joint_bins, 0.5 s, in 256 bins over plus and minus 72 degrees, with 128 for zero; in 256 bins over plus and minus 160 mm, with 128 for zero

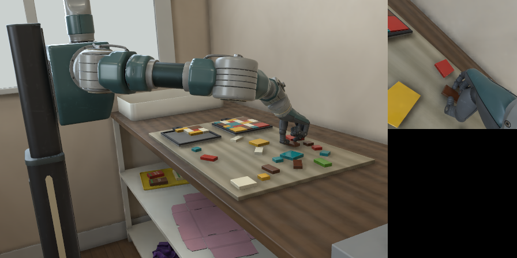R joints 84 44 -100 86 57 -48 51, 662 -163 19, 0 1 -100, 99 12 0, 10, tips 18 28 107, 18 64 108, 6 44 65, -10 41 58, -21 40 52. Torso joints 646. Base. Camera -97 -1101 400, 38 89 -25, 91 -41 -7

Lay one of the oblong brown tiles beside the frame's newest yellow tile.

134 128 127 143 143 132 102 0 128 128 128 128 128 128 128 128 127 127 129 127 128 129 127 128 128 128 128
